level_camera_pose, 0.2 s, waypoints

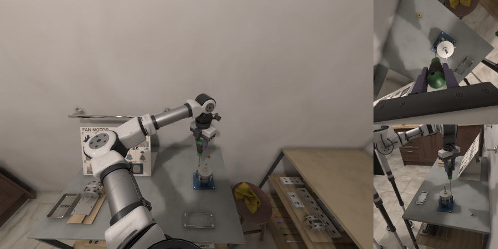R 70 441 439, 0 100 0, 71 0 -71, 33. Base. Camera 713, 0 58 81, 100 0 0
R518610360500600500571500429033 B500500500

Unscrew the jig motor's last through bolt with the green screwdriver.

R518611360500600500562500421024
